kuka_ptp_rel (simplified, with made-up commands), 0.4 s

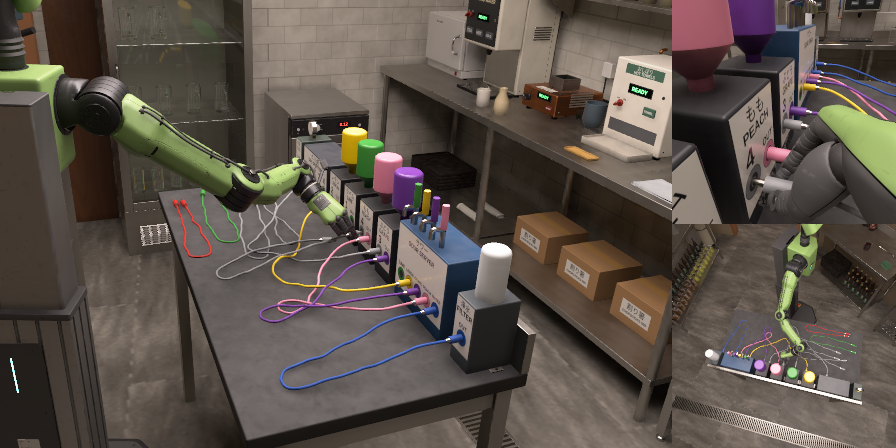R joints 8 52 64 -97 150, 311 -717 73, 12 -57 -81, -94 -34 10, 4, tips 15 33 124, 16 59 126, 6 45 63, -10 43 55. Torso joints 778. Base. Camera -1282 -604 845, 90 -4 -42, -3 -100 4

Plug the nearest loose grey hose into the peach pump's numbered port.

PTP_REL {A1 0.24, A2 -0.06, A3 -0.14, A4 0.02, A5 -0.14}
GRIP(0.0)
SET_thumb({thumb_x 1.2, thumb_y 5.5, thumb_z -2.9})
SET_index({index_x 1.4, index_y -5.9, index_z -2.9})
